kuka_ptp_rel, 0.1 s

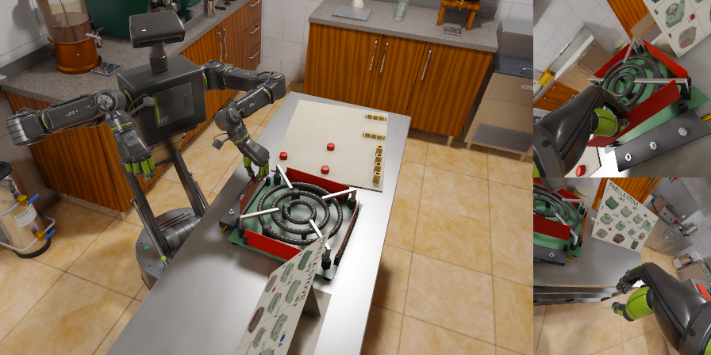R joints 129 67 -96 115 89 -86 49, 441 -284 1166, 0 0 -100, 100 0 0, 24, tips 15 28 125, 23 66 125, 6 66 125, -10 40 66, -22 39 59. L joints 102 15 -91 87 65 -98 96, 554 41 1055, 0 0 -100, -89 -45 0, 0, tips 15 -41 124, 23 -54 125, 7 -53 125, -10 -43 56, -22 -42 51. Torso joints 409. Base. Camera 1362 -597 1948, -58 49 -65, 63 78 3

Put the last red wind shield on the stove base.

R: GRIP(23.9)
L: PTP_REL {A1 -0.05, A2 -0.02, A3 -0.04, A4 0.00, A5 0.02, A6 0.06, A7 -0.24}
